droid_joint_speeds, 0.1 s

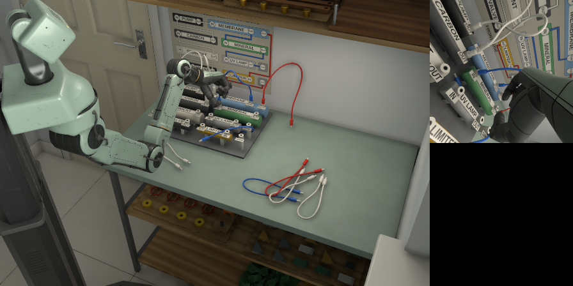R joints -47 35 96 -27 -88 -23, 625 408 162, 42 -39 -82, 68 73 0, 17, tips 22 31 129, 23 82 131, 8 52 90, -14 49 80. Torso joints 582. Base. Camera 150 -1047 1249, 22 73 -65, 95 -32 -4

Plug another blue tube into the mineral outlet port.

[0.16, 0.01, -0.02, 0.24, -0.05, 0.08, 0.86, 0.000, 0.000, 0.000, 0.000, 0.000, 0.000, 0.000, 0.000, 0.000, 0.000, 0.000, 0.000, 0.000, 0.000, 0.000, 0.00]
